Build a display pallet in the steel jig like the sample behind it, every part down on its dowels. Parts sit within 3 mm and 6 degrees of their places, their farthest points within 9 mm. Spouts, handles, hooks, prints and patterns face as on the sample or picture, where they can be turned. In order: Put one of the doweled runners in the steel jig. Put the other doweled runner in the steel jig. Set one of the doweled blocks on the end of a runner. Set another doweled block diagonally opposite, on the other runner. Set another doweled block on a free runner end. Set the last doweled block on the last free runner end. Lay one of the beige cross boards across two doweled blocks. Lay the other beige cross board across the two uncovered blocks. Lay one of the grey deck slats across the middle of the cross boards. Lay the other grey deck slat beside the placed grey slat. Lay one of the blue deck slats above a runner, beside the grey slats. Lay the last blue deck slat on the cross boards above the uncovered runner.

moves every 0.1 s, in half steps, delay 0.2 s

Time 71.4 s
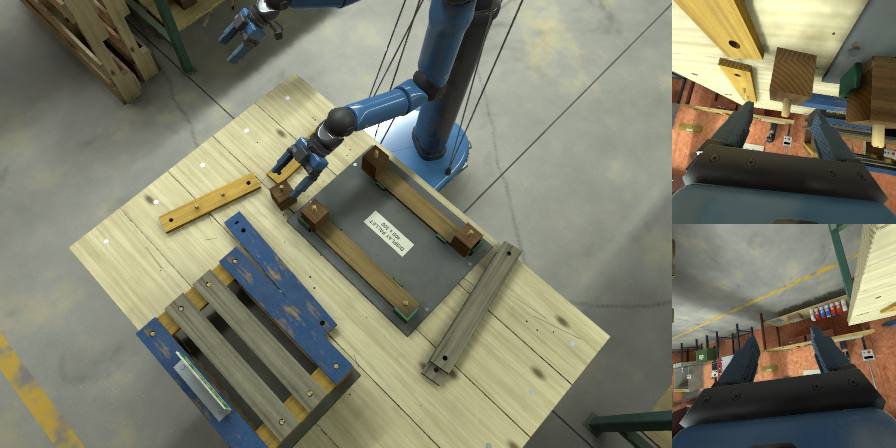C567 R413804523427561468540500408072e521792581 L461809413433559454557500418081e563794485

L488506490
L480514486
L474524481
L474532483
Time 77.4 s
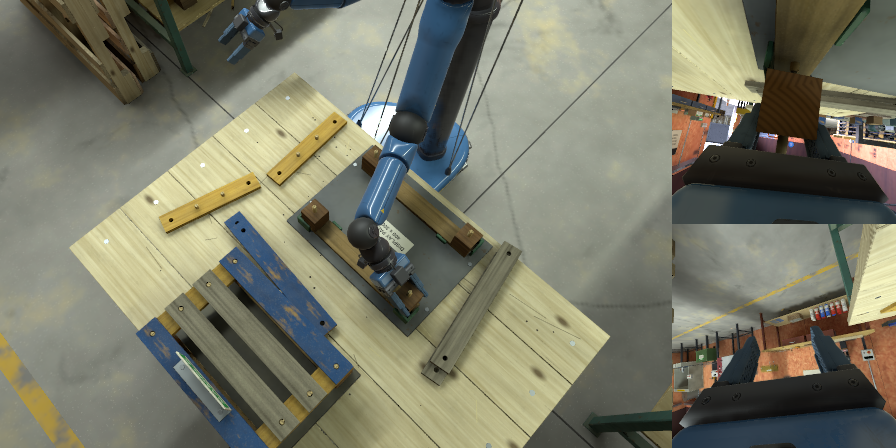C567 R413804522427561468540500408072e521792581 L546809329557559443571500571057e543777437

L502522500
L500524500
L500524500
L500524500
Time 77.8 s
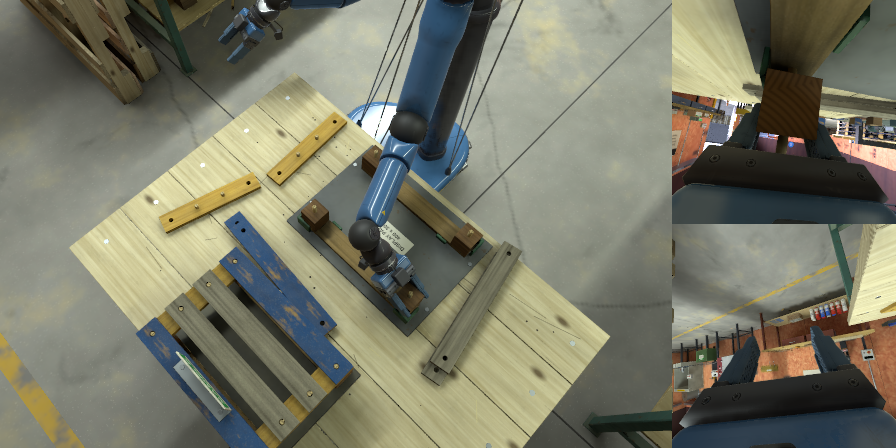C567 R413804522427561468540500408072e521792581 L547813329557559443571500571057e543777437

L500526502
L500524502
L500524502
hold
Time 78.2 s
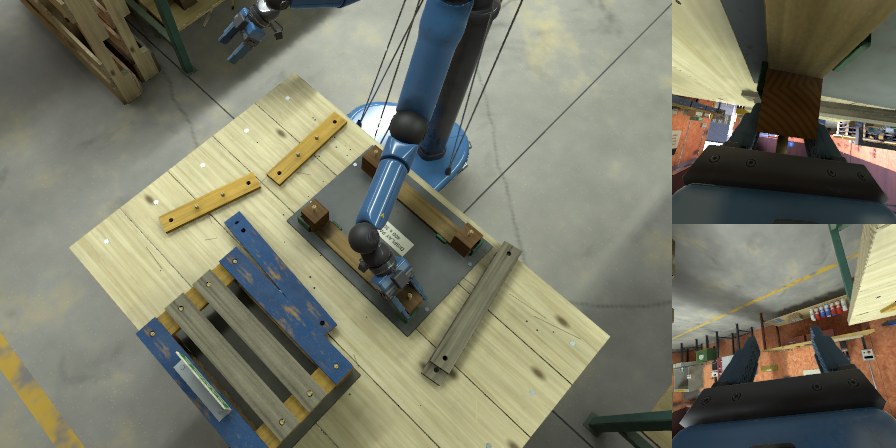C567 R413804523427561468540500408072e521792581 L547816329557558442571500571057e543776436

hold
L502516502
L502510502
L500506502
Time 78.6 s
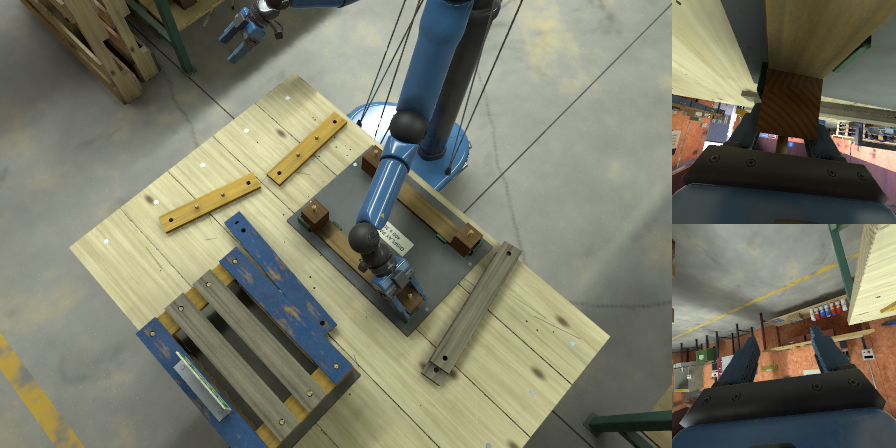C567 R413804523427561468540500408072e521792581 L547816329557559443571501571057e543776436

L500502502
hold
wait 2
L500502502500500500515
hold
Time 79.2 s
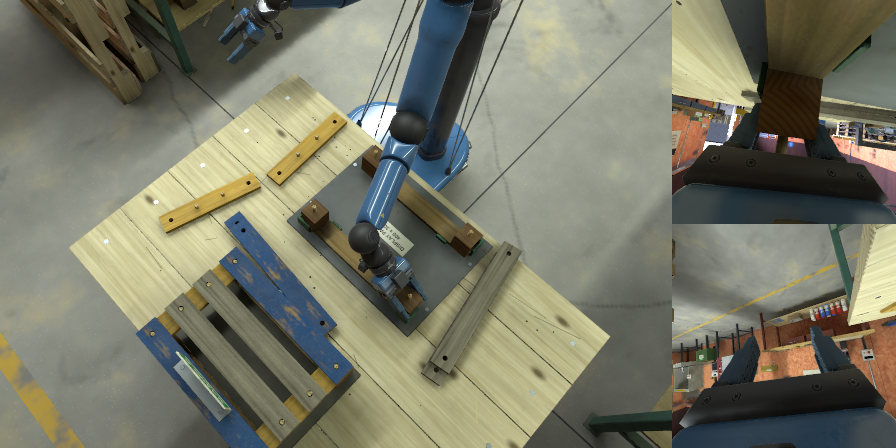C567 R413804523427561468540500408072e521792581 L547816329557559442571501571057e543777436

hold
hold
hold
hold
L500494500
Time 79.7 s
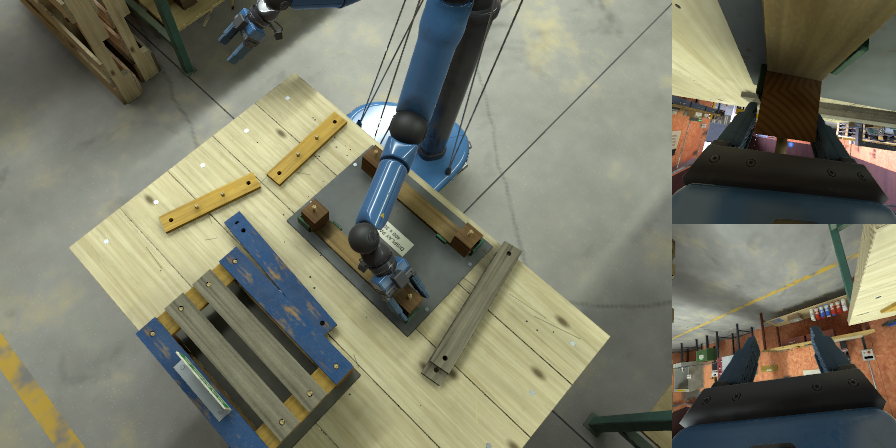C567 R413804523427561468540500408072e521792581 L547817329557559443571500571072e543777437

L500484500
L500466502500502500500
L496444504
L484428516500508500500
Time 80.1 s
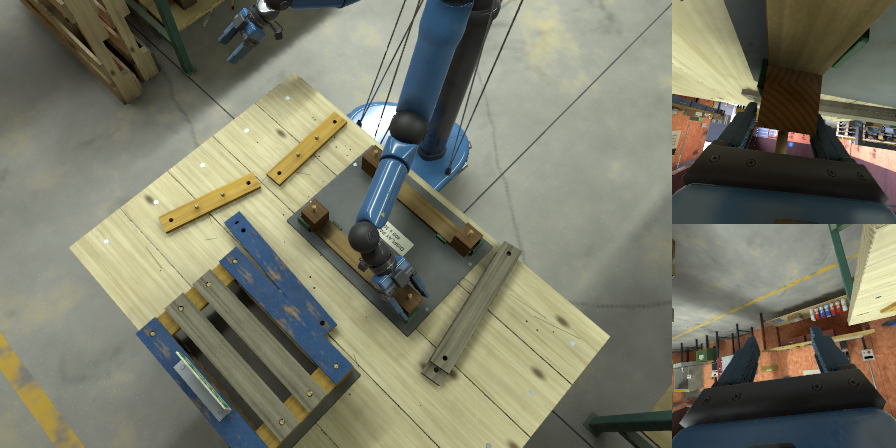C567 R413804522427561468540500408072e521792581 L547814329557559442571500571072e543777437

L465424533502516500500
L449434551502522500500
L435452563500528500500
L424470568500534500500
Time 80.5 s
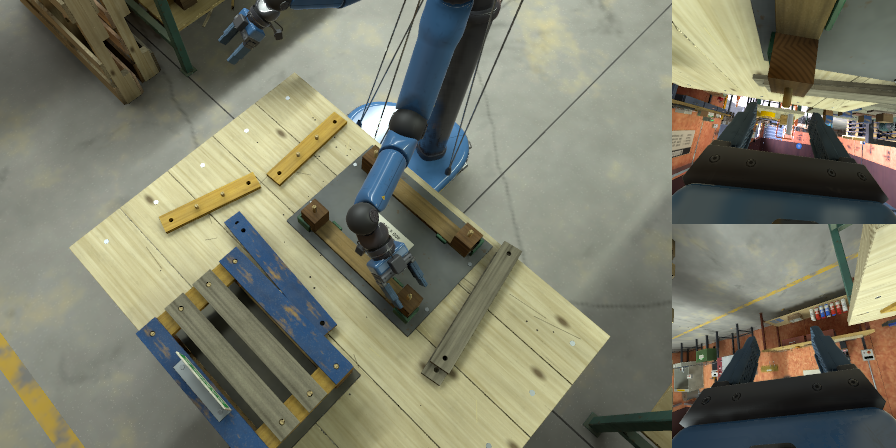C567 R413804522427561468540500408072e521792581 L540798336550559437578500562072e543781443

L420484570500536500500
L416494568502536500500
L414500566502536500500
L410502566500536500500
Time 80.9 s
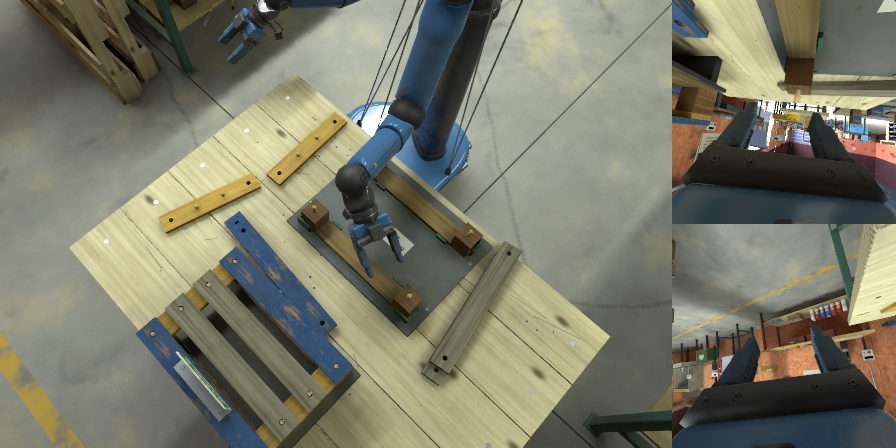C567 R413804523427561468540500408072e521792581 L525793349534560427591500542072e544786454

L409502564500536500500
L409502564502536500500
L409502562502536500500
L407500558502538500500
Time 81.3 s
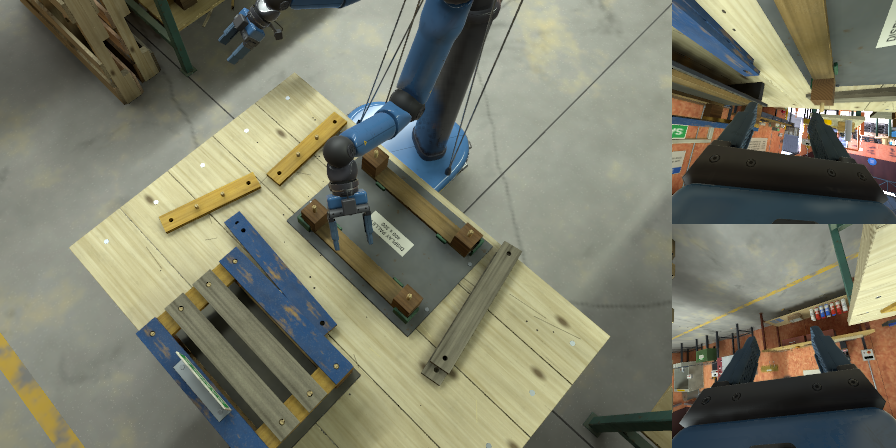C567 R413804523427561468540500408072e521792581 L503793365510560421599500513072e546790466

L405500556502538500500
L403502556502536500500
L403502554502536500500
L401502552502536500500
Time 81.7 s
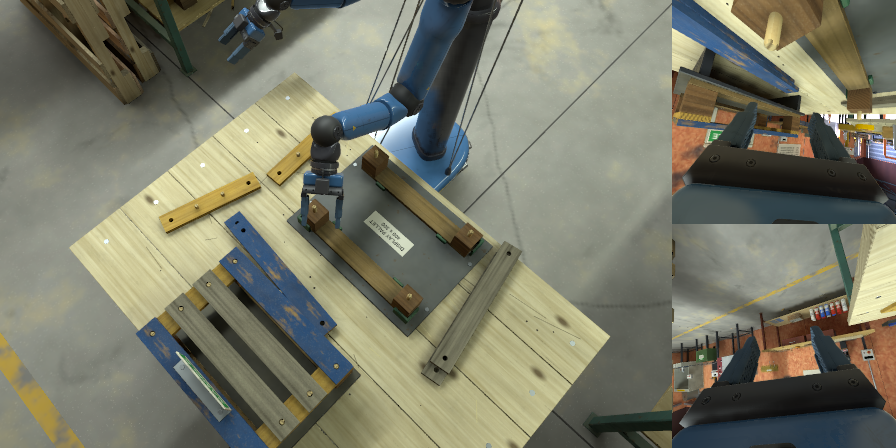C567 R413804523427561468540500408072e521792581 L482794378489561422599499485072e545791470

L401504550502536500500
L399506548502538502500
L397508548502538500500
L397510546500536500500
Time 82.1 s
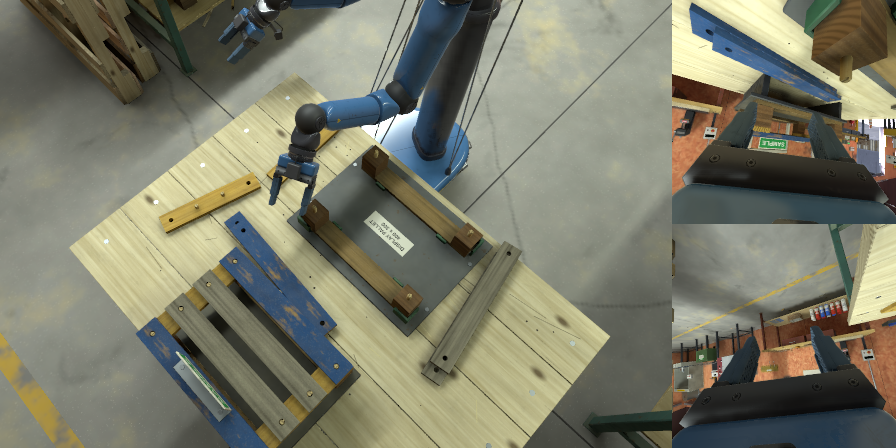C567 R413804523427561468540500408072e521792581 L463794388470562427592499462072e542790471

L397514544500536500500
L397518540502536500500
L397522538502536500500
L399528536502536500500
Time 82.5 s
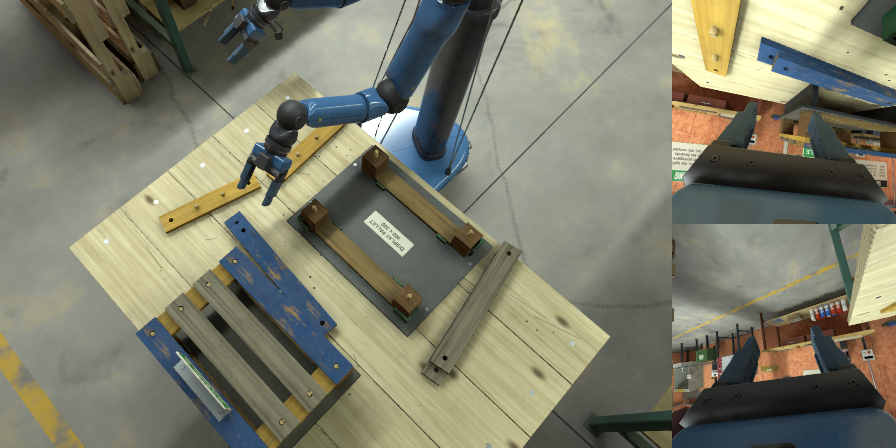C567 R413804523427561468540500408072e521792581 L440797398452563438579499438072e535788470

L403536532502534500500
L411548528500532500500
L423560524500526500500
L446562517502518500500
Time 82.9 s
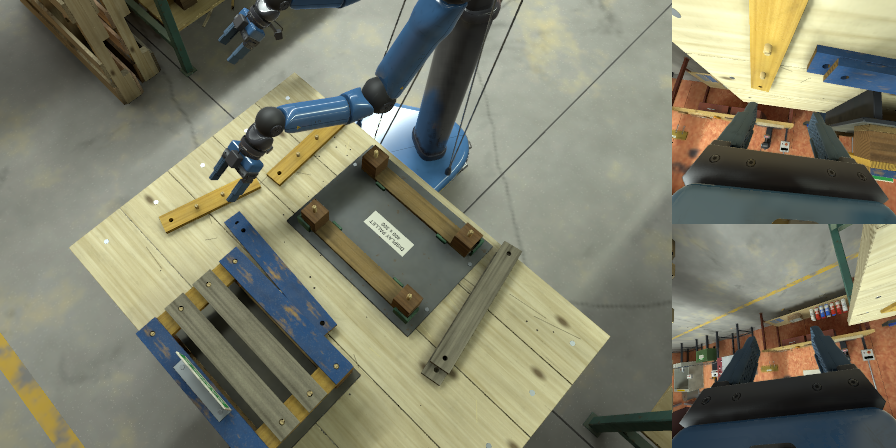C567 R413804523427561468540500408072e521792581 L418804406438563453560500420072e526784468

L470556507502512500500
L488540502500506500500
L496522500
L500508500
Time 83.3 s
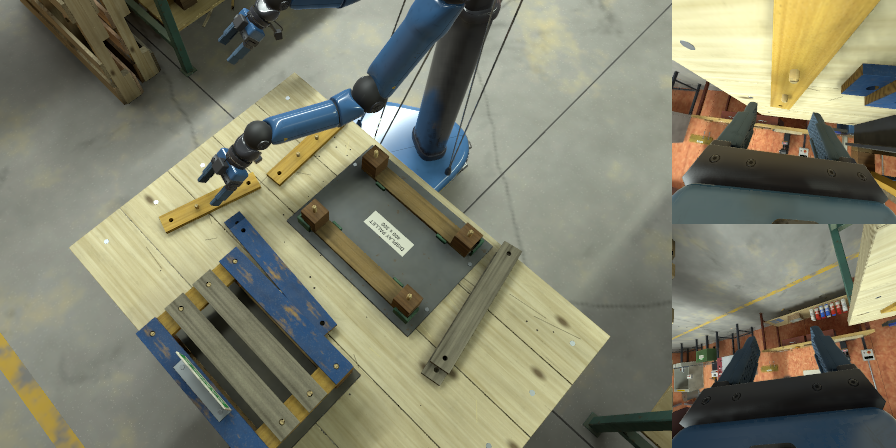C567 R413804522427561468540500408072e521792581 L407818409433564462549500413072e519780465

hold
hold
L500500500
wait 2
L496504498
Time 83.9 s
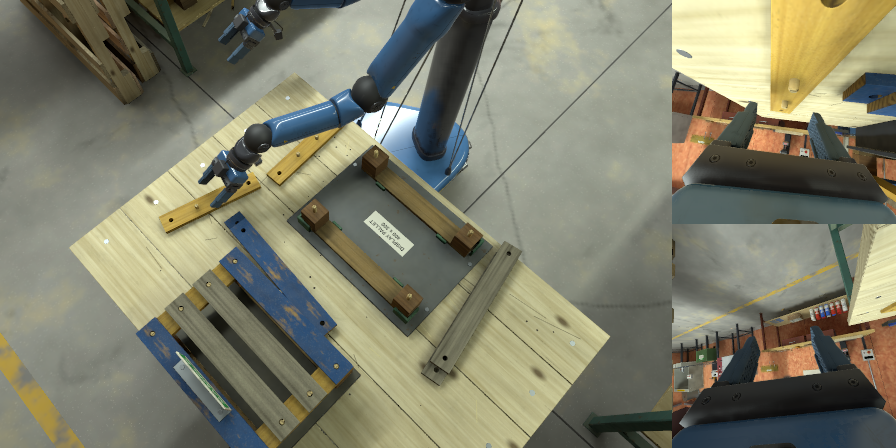C567 R413804523427561468540500408072e521792581 L407819409433564462549500413072e519780465

L492510496
L490520494
L490530494
L492530496
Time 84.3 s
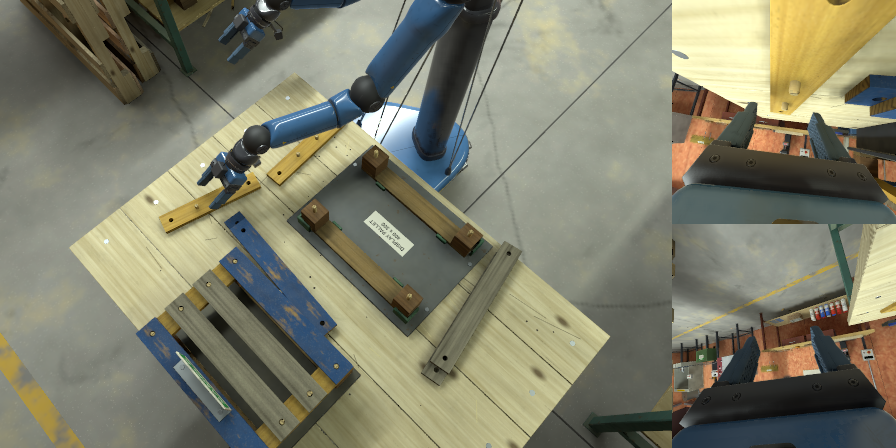C567 R413804523427561468540500408072e521792581 L406820409433564462549500413072e518779465

L498528498
L500518500
L502508500
L500500500
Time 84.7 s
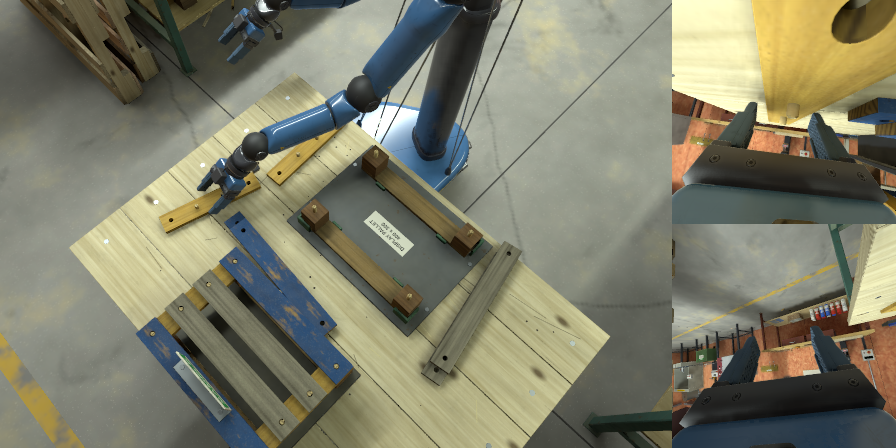C567 R413804522427561468540500408072e521792581 L405827408433564462549500413072e516777464

hold
hold
L500500500500500500460
L500500500500500500460
L502500500500500500460
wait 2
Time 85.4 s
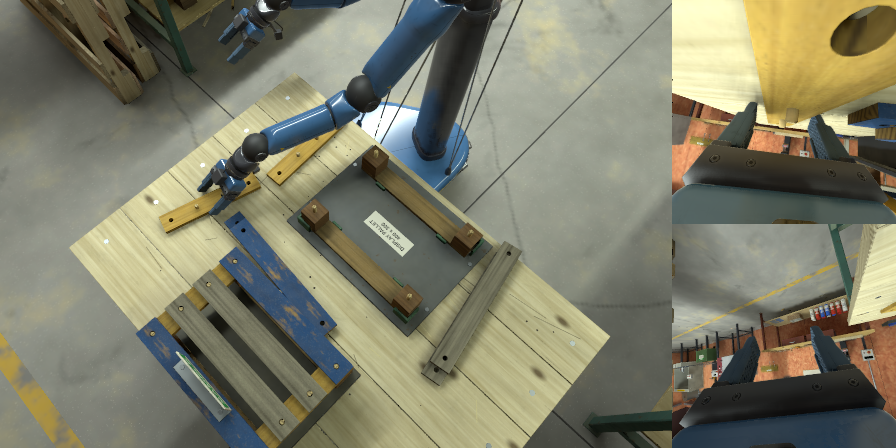C567 R413804523427561468540500408072e521792581 L404828408433564462549500413072e515777463

L500498500500500500460
L500498500500500500490
L500498500500500500490
L500494500500500500490
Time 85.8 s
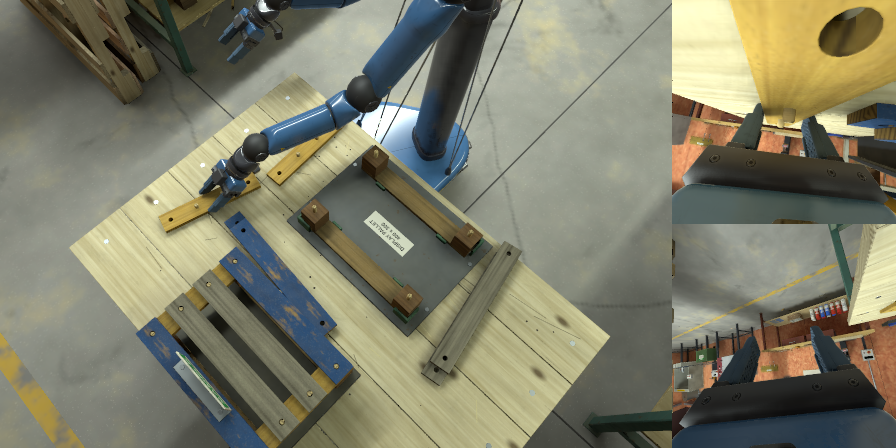C567 R413804523427561468540500408072e521792581 L405828408433564462549500413053e516777464

L500486500
L502470502
L508450504
L520434512
L536428521
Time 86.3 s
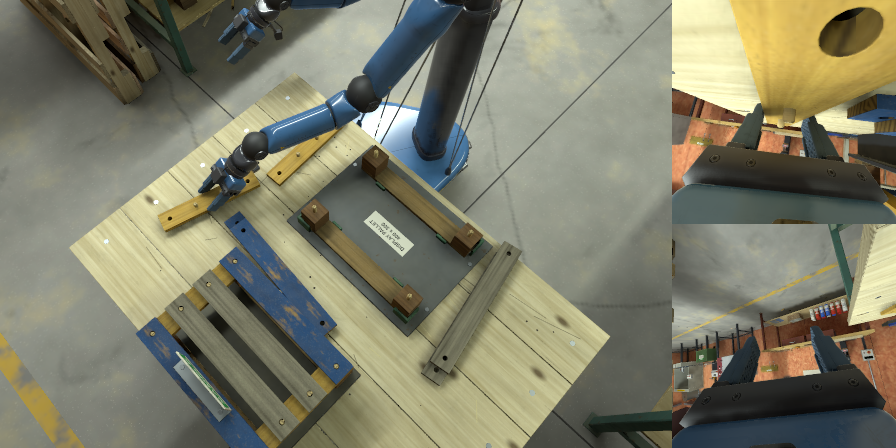C567 R413804522427561468540500408072e521792581 L405823408433564462549500413053e517778464

L547428529
L555432533
L559436535
L561440535
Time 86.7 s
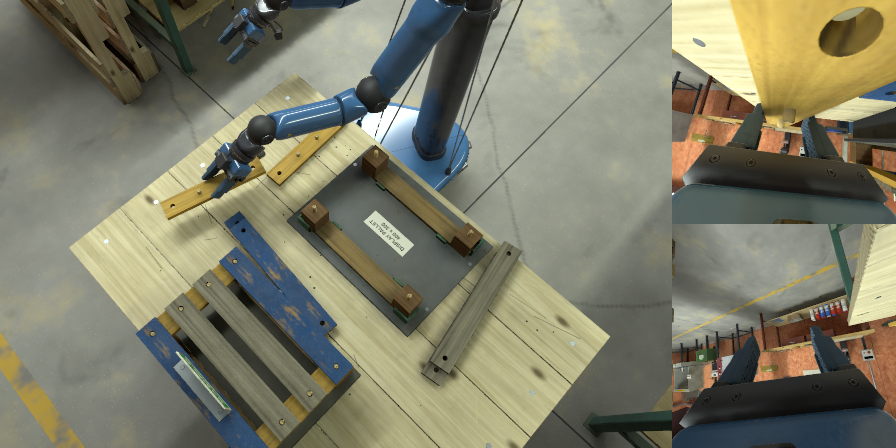C567 R413804522427561468540500408072e521792581 L413808413433564462549500413053e526784469

L563444535
L561446533
L551452529
L539464523
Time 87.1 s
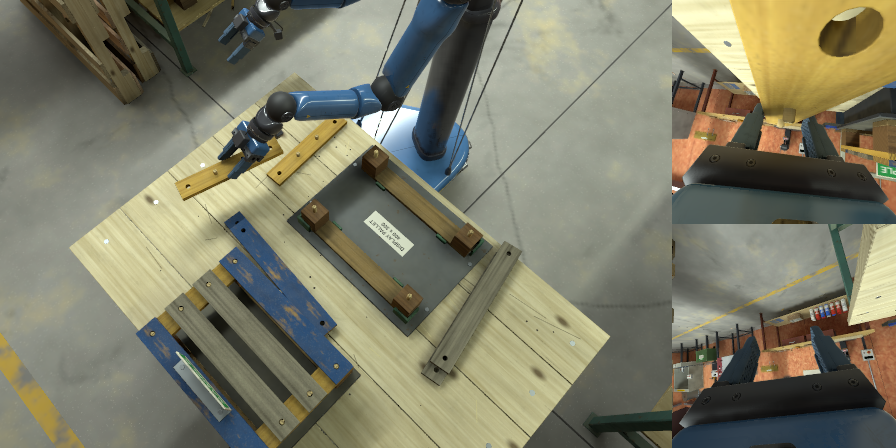C567 R413804522427561468540500408072e521792581 L425796419433564462549500413053e533788472

L526476515
L514488508
L506494504
hold
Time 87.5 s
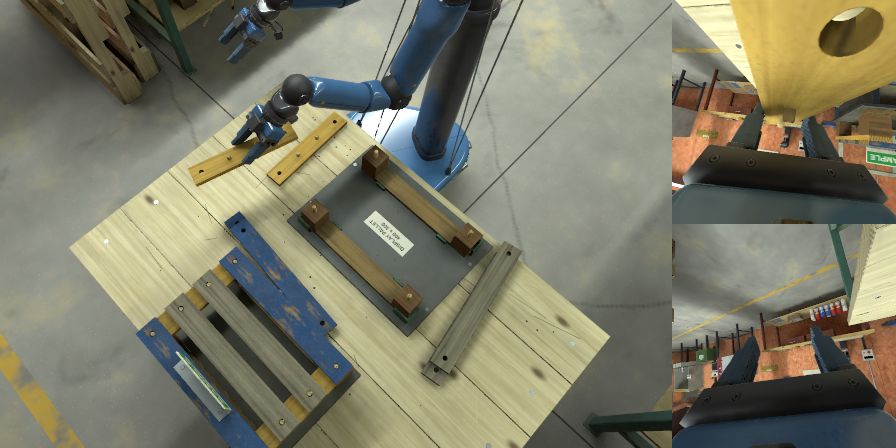C567 R413804523427561468540500408072e521792581 L434788425433564462549500413053e538790475

hold
hold
R500496500
R500490500
R500478500
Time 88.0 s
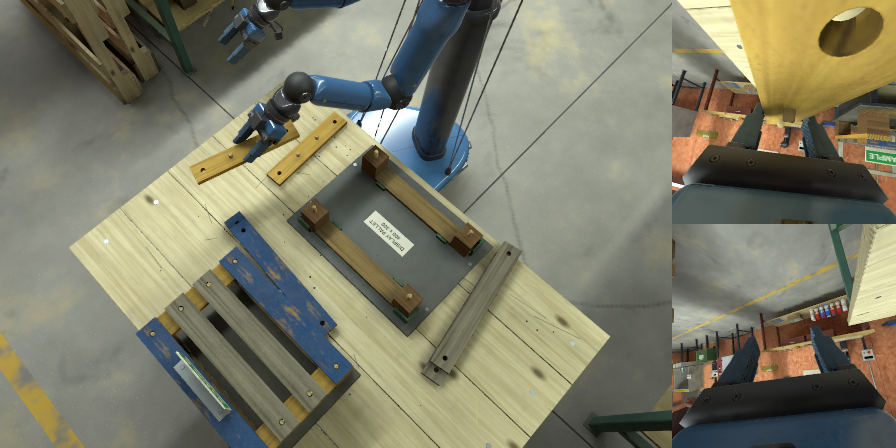C567 R413804522427561468540500408072e521792581 L435788425433564462549500413053e538790475

R502468500
R502462500
R500460500
R500464500
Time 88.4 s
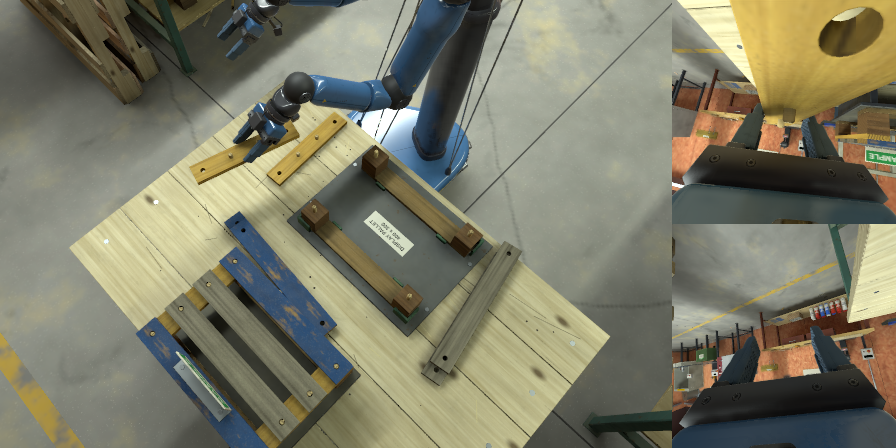C567 R413798522427561468540500408072e519792580 L435788425433564462549500413053e538790475

R500474502
R500486502
R500492500
hold
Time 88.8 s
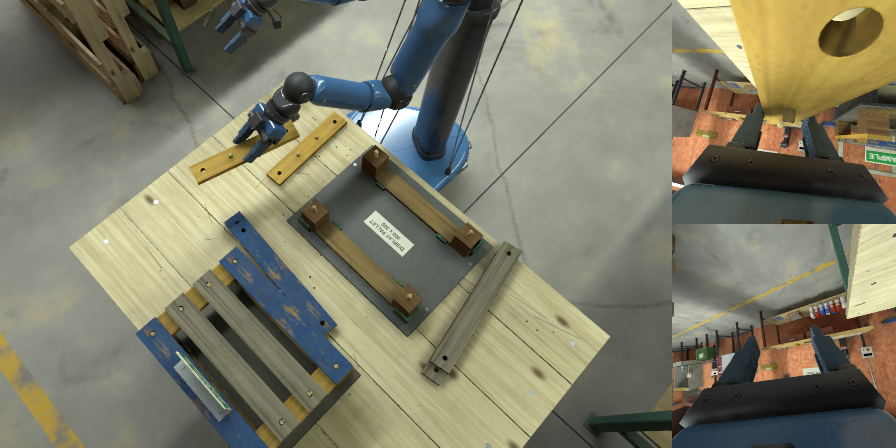C567 R413792523427561468540500408072e517792579 L435788425433564462549500413053e538790475

hold
hold
B499501501
B498505505
B495512511
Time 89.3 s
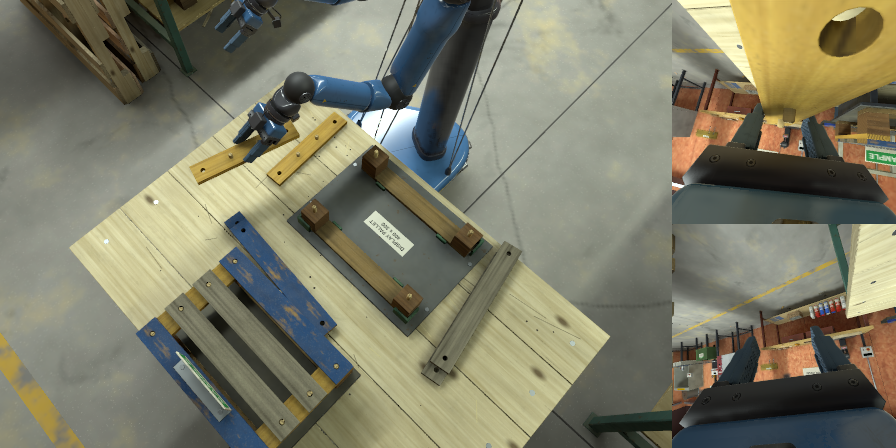C567 R413792522427561468540500408072e517791579 L435788425433564462549500413053e538790475

B492518516
B488524521
B486529526
B484534531
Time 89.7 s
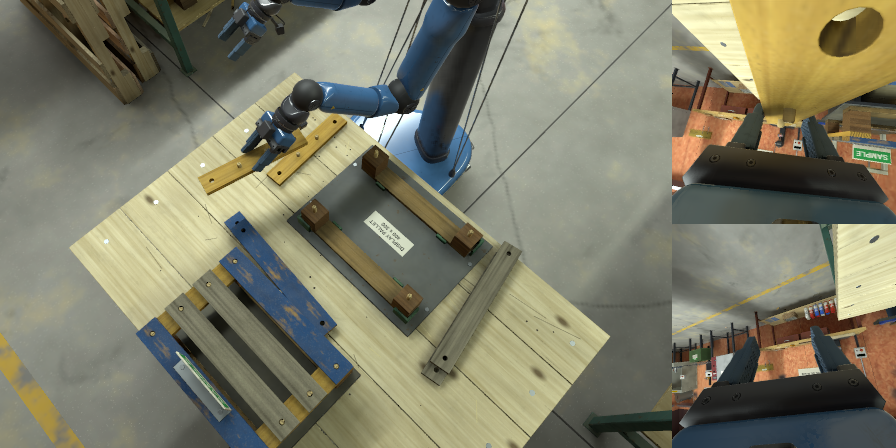C567 R417792512429561465543499410072e519791573 L443788416435564459553499415053e543790470

B482537535
B480540538
B478542540
B477545542
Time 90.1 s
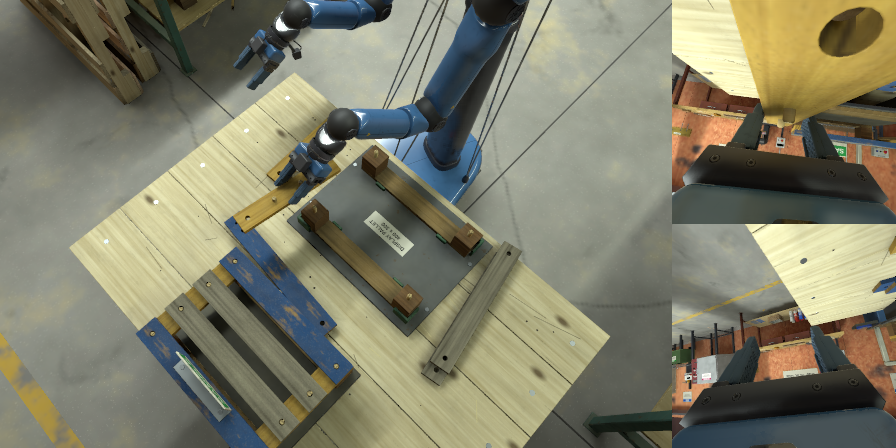C567 R435792481433561458553500415072e530791552 L472788388440564452562500421053e567790452

B477546543
B476547544
B476546543
B477545542
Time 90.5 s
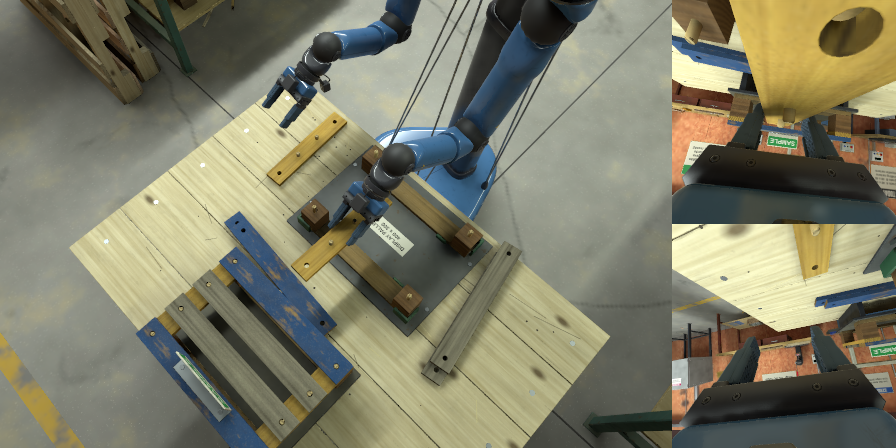C567 R461792447439561449564500423072e545791530 L509788360446564445572500430053e594790437

B479543541
B480541538
B482537535
B484533531
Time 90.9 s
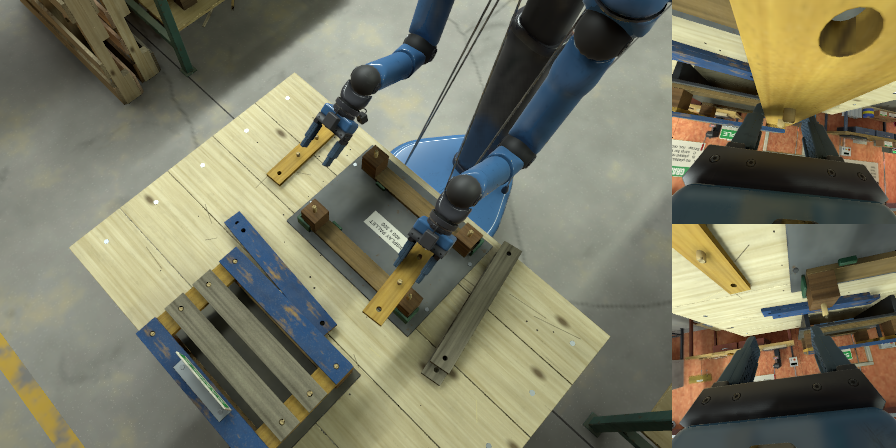C567 R489792419446561442573500432072e561791512 L548788338454564439580500440053e622790425

B486529527
B488524522
B491519517
B494513512
